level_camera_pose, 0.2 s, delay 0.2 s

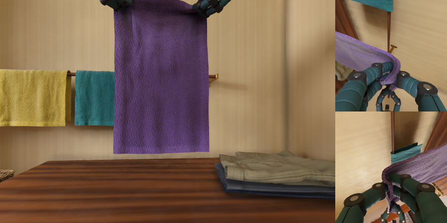R 84 -269 396, -66 32 68, 3 91 -40, 0, tips 0 -7 146, 12 5 147, -12 4 147. L -109 -273 379, 57 32 76, -3 -91 40, 0, tips 0 6 146, 12 -5 147, -12 -5 148. Base. Head -4 0. Camera 993, 0 0 100, 100 0 0
R521433349434532568503591460000t500500500i500500500m500500500 L473432345557532576497409540000t500500500i500500500m500500500 B500500500 E500500

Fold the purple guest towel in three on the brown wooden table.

R519439347435537566504589455000t500526484i500480489m500480489 L471438343557536574497411546000t500473483i500522488m500524487 E500501
